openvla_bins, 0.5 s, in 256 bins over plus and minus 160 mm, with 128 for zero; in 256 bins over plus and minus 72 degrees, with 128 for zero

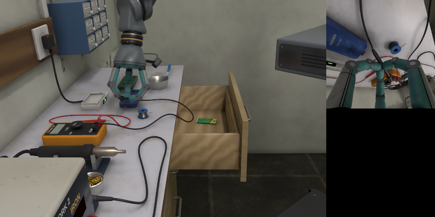R -99 -21 892, -9 99 5, 12 6 -99, 3, tips 0 -7 132, 12 7 132, -6 2 132. Camera 552, -7 -92 -39

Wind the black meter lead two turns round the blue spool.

131 144 95 126 99 115 0 128 128 128 128 128 128 128 128 128
